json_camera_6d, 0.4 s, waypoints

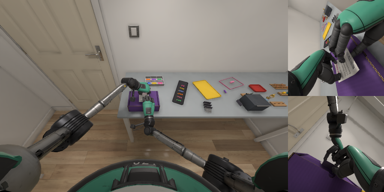R 4 30 689, -9 -40 91, 0 -91 -41, 16, tips 12 29 124, 21 61 126, 5 60 125, -12 60 122, -28 61 109. L 4 -16 747, -4 32 95, -99 10 -7, 21, tips 12 -22 124, 15 -72 125, 7 -43 73, -10 -41 65, -21 -40 59. Base. Head 0 48. Camera 641, 0 -66 -75
{"right": {"position": [0.004, 0.030, 0.689], "rotation": [-0.996, 0.039, -0.084, -0.002, -0.914, -0.406], "gripper": 0.016, "thumb": [0.012, 0.029, 0.124], "index": [0.021, 0.061, 0.126], "middle": [0.005, 0.060, 0.125], "ring": [-0.012, 0.060, 0.122], "little": [-0.028, 0.061, 0.109]}, "left": {"position": [0.004, -0.016, 0.747], "rotation": [0.118, 0.941, -0.318, -0.992, 0.100, -0.072], "gripper": 0.021, "thumb": [0.012, -0.022, 0.124], "index": [0.015, -0.072, 0.125], "middle": [0.007, -0.043, 0.073], "ring": [-0.010, -0.041, 0.065], "little": [-0.021, -0.040, 0.059]}, "base": [0.000, 0.000, 0.000], "head": [0.000, 0.839]}

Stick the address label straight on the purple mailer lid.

{"right": {"position": [-0.001, 0.028, 0.691], "rotation": [-0.996, 0.036, -0.082, 0.000, -0.915, -0.403], "gripper": 0.019, "thumb": [0.019, 0.027, 0.124], "index": [0.022, 0.062, 0.126], "middle": [0.005, 0.061, 0.125], "ring": [-0.012, 0.061, 0.122], "little": [-0.028, 0.064, 0.109]}, "left": {"position": [-0.001, -0.006, 0.758], "rotation": [0.116, 0.936, -0.331, -0.992, 0.093, -0.085], "gripper": 0.023, "thumb": [0.016, -0.020, 0.124], "index": [0.016, -0.074, 0.125], "middle": [0.007, -0.043, 0.073], "ring": [-0.010, -0.041, 0.064], "little": [-0.021, -0.040, 0.057]}, "base": [0.000, 0.000, 0.001], "head": [0.001, 0.838]}
